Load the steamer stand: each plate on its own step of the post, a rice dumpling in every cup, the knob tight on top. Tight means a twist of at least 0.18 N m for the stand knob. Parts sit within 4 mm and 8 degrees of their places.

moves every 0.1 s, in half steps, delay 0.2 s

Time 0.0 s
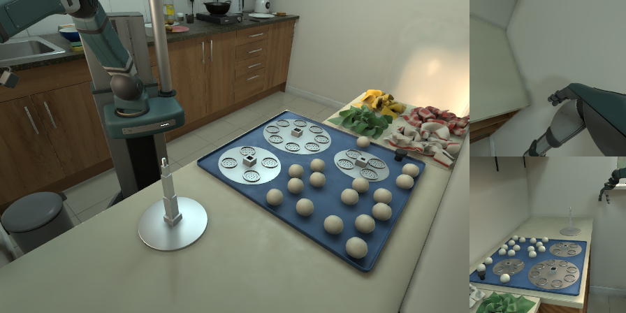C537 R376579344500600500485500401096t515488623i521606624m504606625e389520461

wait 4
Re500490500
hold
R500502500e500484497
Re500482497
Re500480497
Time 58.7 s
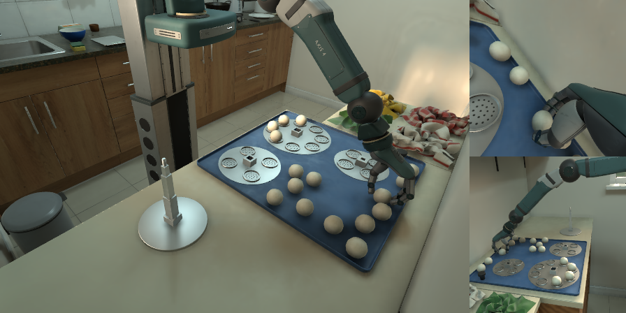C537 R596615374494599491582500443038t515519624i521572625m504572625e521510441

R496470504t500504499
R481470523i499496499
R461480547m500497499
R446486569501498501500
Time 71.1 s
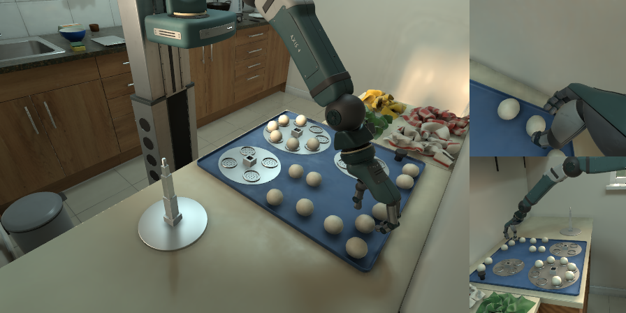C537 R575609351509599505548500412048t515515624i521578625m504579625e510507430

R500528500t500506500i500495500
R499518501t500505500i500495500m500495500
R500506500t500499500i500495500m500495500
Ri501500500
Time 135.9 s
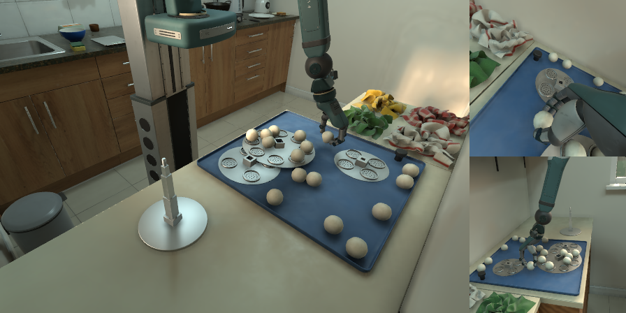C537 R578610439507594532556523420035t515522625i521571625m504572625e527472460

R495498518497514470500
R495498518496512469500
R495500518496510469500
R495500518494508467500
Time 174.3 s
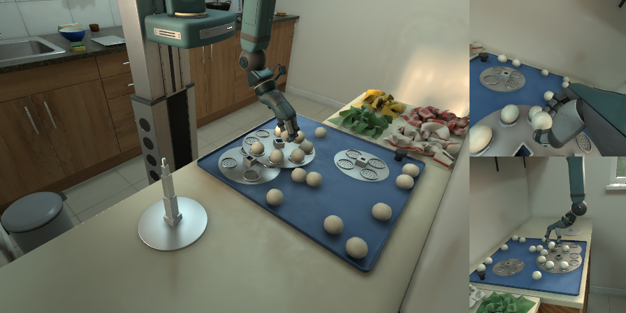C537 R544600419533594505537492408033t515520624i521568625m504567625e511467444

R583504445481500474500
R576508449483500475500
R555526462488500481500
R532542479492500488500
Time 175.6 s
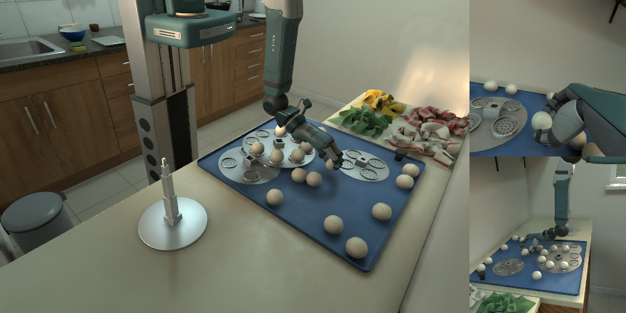C537 R570610402557582489531466411033t515520624i521568625m504567625e519491440

R499512501
R499514501
R500512500t500503500
R500508500t500501500i500499500
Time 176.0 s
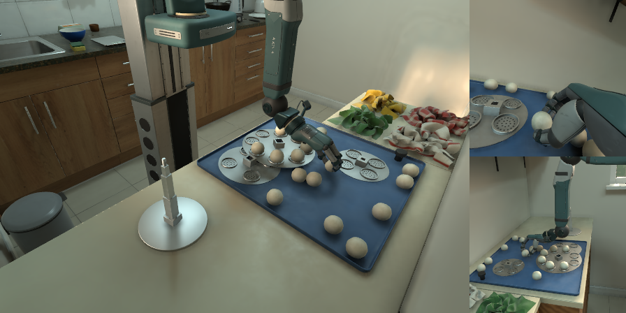C537 R569612402557582489531466411033t515520624i521568625m504567625e519493440

Rt500499500i500501500m500501500
Rt500497500i500504500m500504500
Rt500495500i500506500m500506500
Rt500493500i500509500m500510500
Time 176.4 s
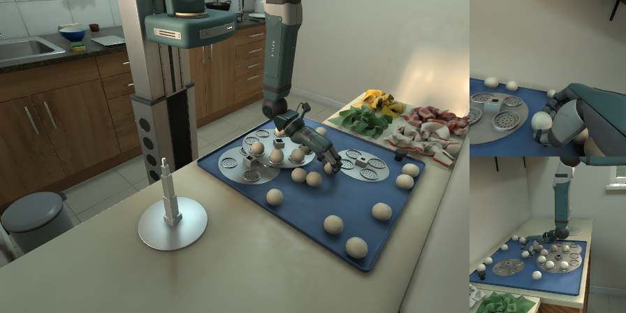C537 R569613402557582489531466411035t515519624i521569625m504568625e520494440

Rt500497500
hold
Rt500501500i500502500
hold
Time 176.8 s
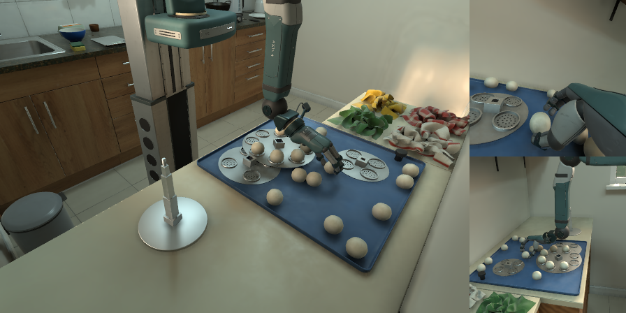C537 R569613402557582489531466411049t515514624i521578625m504578625e520494440

R500496503
R500486506501500501500
R500480506505500506500
R503482500512500513500
R506486495519500521500
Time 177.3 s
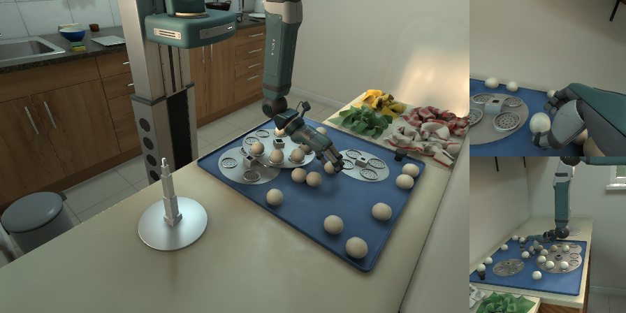C537 R569611403556582490532467411049t515514624i521578625m504578625e519490441

R507488493522500523500
R507492493520498525500
R506492492520498525500
R507492490520498525500
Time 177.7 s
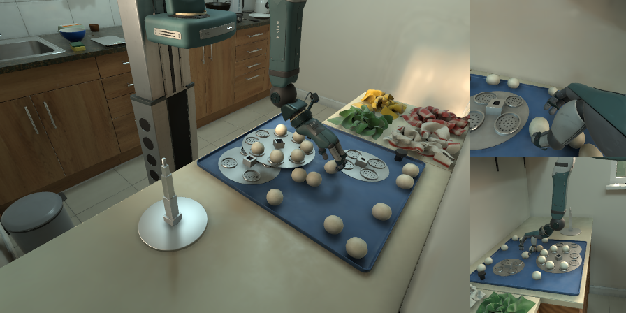C537 R570609403543590502536485408049t515514624i521579625m504578625e518481442

R507494490520498525500
R507494490522498523500
R506494492522498523500
R506494492519498523500
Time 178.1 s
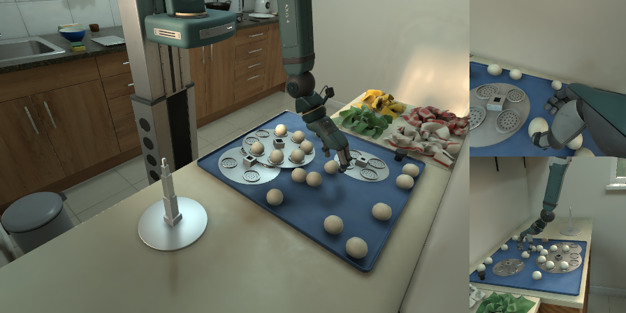C537 R571608401526595517538506408049t515514624i521579625m504578625e517477443

R505494493515498519500
R502496496511498512500
R500498497505498506500
hold
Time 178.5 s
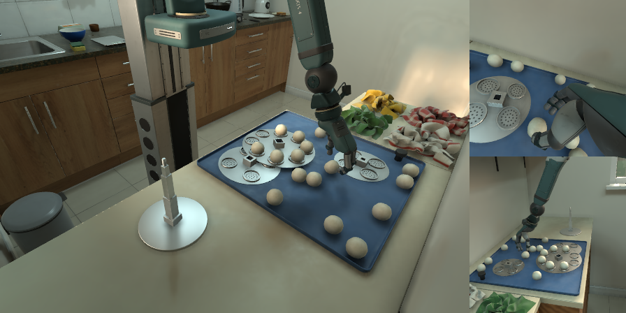C537 R572607400511595530537524410049t515514624i521579625m504578625e517477443

R500500500500500500500
hold
R500506503
R498520504
R497530508t500505500i500495500m500495500
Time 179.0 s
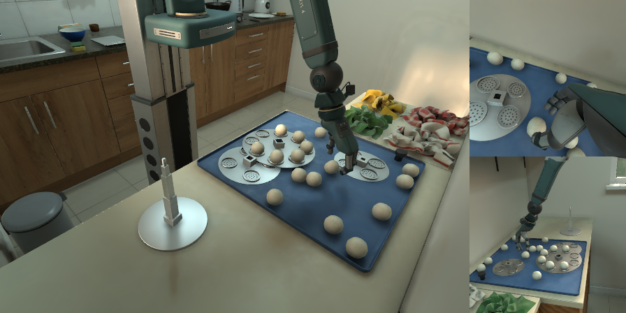C537 R572607400510594531537526411049t515514624i521579625m504578625e517478443

R497532508
R497526506t500505500i500495500
Rt500504500i500495500m500495500
R499502501t500504500i500495500m500495500
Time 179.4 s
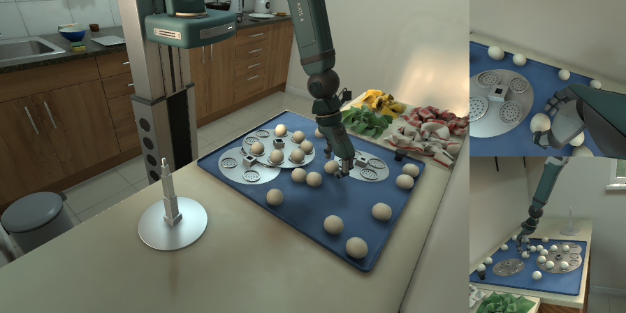C537 R571613402509594532537526411041t515518624i521574625m504574625e518482442

Ri500495500
R500500500t500504500i500495500m500495500
Rt500501500i500499500m500495500
Rt500499500
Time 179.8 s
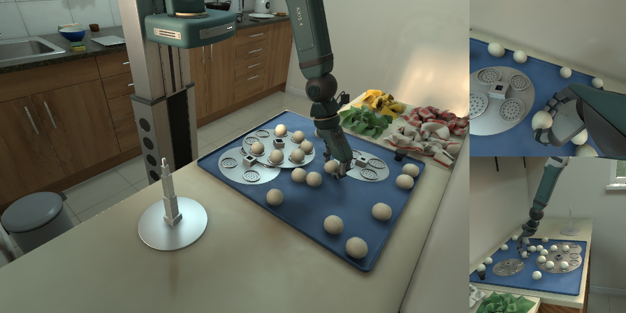C537 R571614402510594532537526411033t515521624i521570626m504569625e518482442

Rt500503500i500497500m501500500
Rt501505499i500496499
Rt501507499
Rm500499499
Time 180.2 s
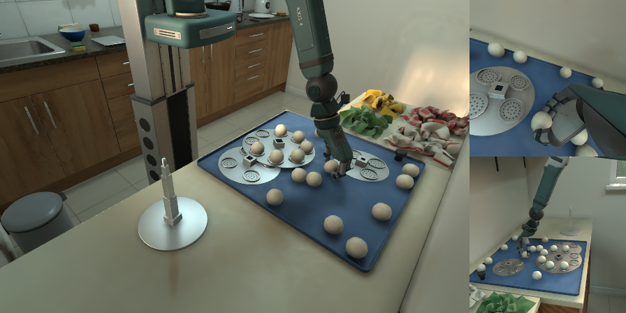C537 R571614402510594532537526411032t515521625i521568626m504567626e518483442

Ri500497499m499498499
hold
hold
R500488500499500499500
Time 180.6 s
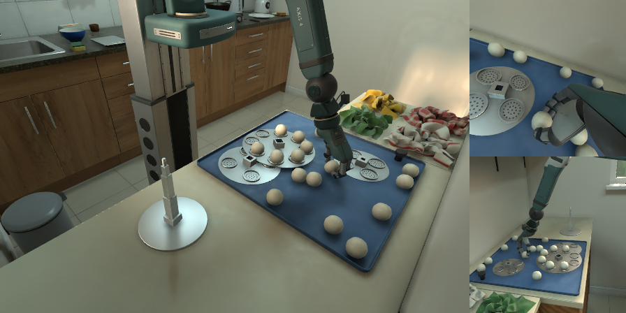C537 R571614402510594532537526411029t515523624i521567625m504567625e518483442

R499476501497502494500
R496478501492508486500
R494488503487512477500
R494494503485514473500
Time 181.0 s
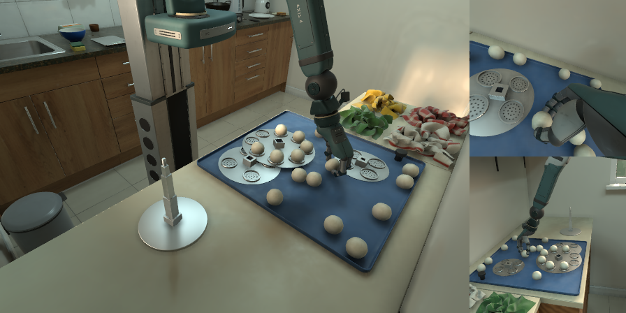C537 R571611402513595529536523410029t515523624i521567625m504567625e517479443

R493496504485512473500
R493496504483510472500
R493496504483508472500
R496498504481506471500t499503500i500497500
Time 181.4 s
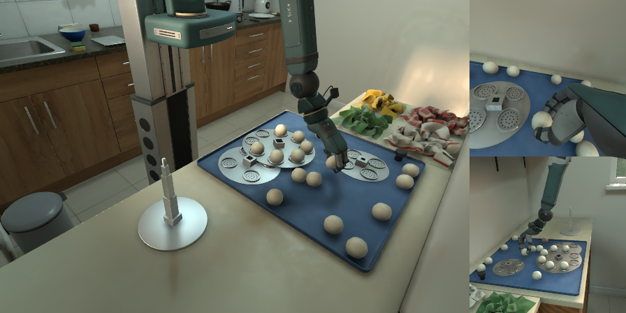C537 R570609402534592516530505405028t515524624i521567625m504567625e517479443

R496498504481506471500
R496500504481504471500
R494500503480504472500
R494500503480502472500t501505499i499497499m501498500
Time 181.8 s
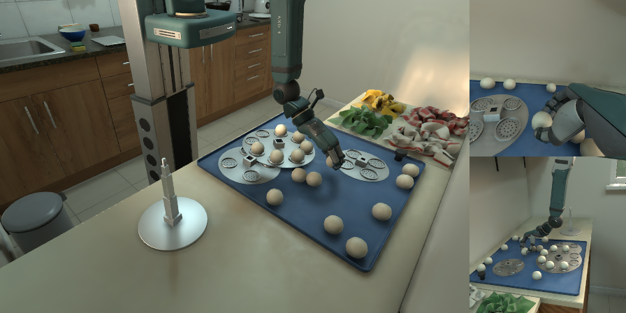C537 R570608402554584502525486404028t514523624i521567625m504567625e518484441

R496504504481502474500
R497514503487502482500
R499522501492500491500
R500516500
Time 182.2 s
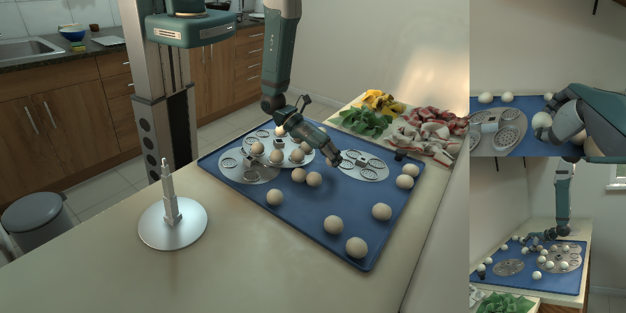C537 R569608403569572489519468407028t515524624i521566625m504566625e519495440

R500506500
hold
hold
R500506500
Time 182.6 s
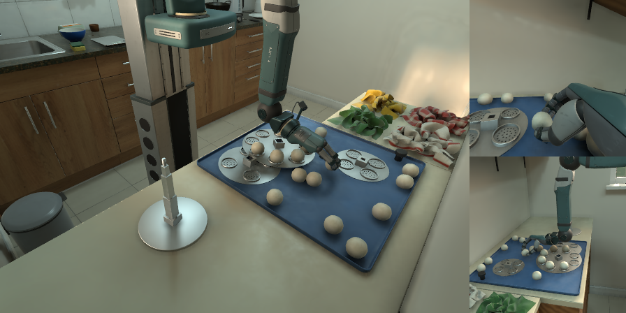C537 R569610403570570487518466408027t515524624i521566625m505566625e520498439

R500510500
R500512500
R497512500t501503500i500498500
R497510500t500501500i500499500m500499500
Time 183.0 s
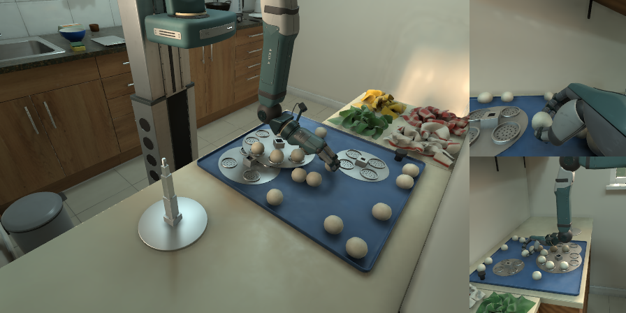C537 R569612402570570487518466408027t515524624i521566625m505566625e520499439

Rt500499500i500501500m500501500
Rt500497500i500503500m500504500
R500500500t500495500i500506500m500506500
Rt500490500i500511500m500512500
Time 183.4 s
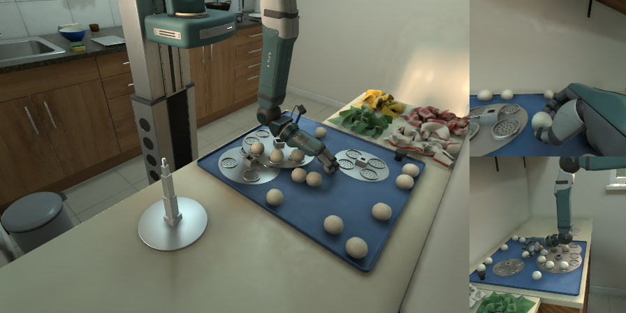C537 R569613402570570487518466408030t515522625i521568625m504567625e520501439

Rt500493500
Rt500496500
hold
hold
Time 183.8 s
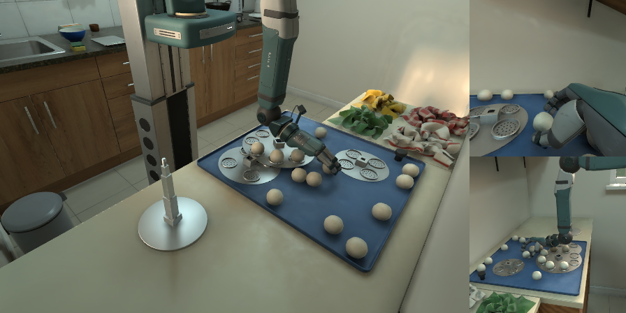C537 R569614402570570487518466408049t515515625i521578625m504578625e520501439

hold
R500498500
R500488503501500501500
R500478506504498504500
R504478504508498514500
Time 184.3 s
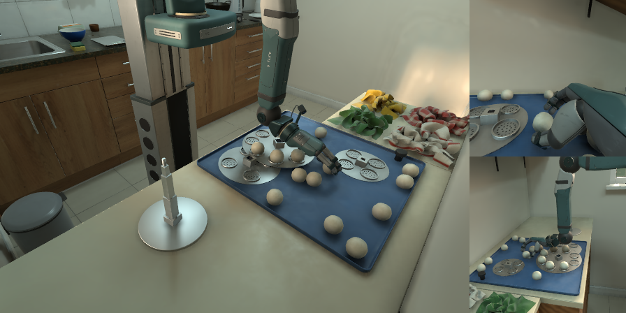C537 R569613403570570488518466408049t515515625i521578625m504579625e520499439

R507486499512496525500
R507492496514494530500
R507492496516492532500
R507492496514492530500
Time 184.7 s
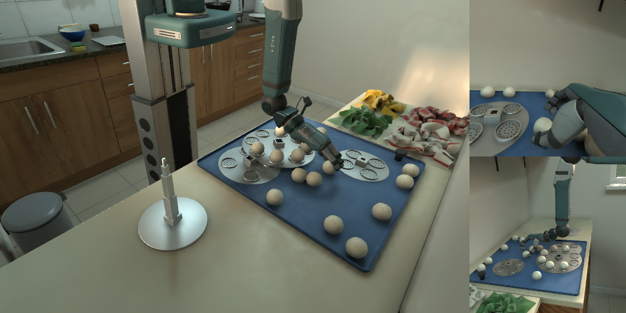C537 R570610403558581496525477406049t515515625i521579625m504579625e519488441

R509492495512490530500
R509492495510488532500
R509494495510486532500
R507494496509484530500
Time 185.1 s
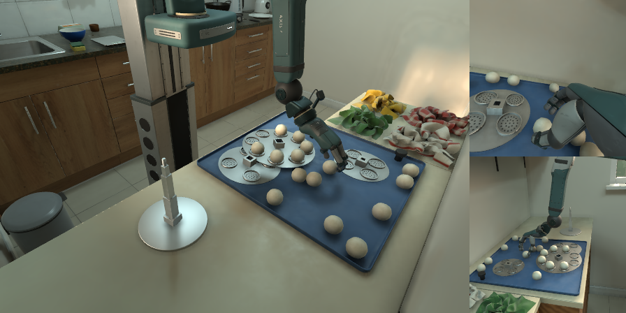C537 R571609403538592508536493407049t515515625i521579625m504579625e518480443

R507494496507482529500
R507496496506480527500
R507496496505478526500
R507496496503476524500
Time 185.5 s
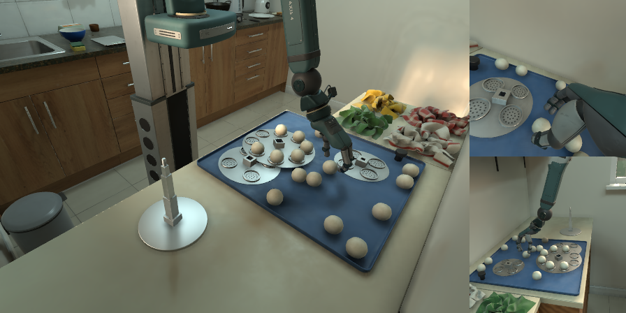C537 R572608402515597517548508413049t515515625i521579625m504579625e517477444

R507496496502474523500
R506496497501474521500
R507498499501474518500
R507498499501472518500
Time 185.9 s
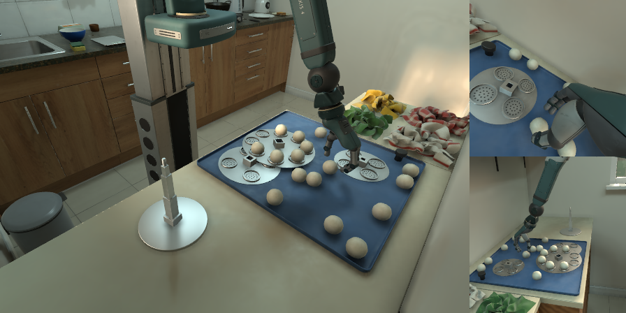C537 R572607402495598520562519424049t515515625i521579625m504579625e518478444

R506498500499470517500
R506498500498470515500
R506498500497470514500
R504498502497468511500
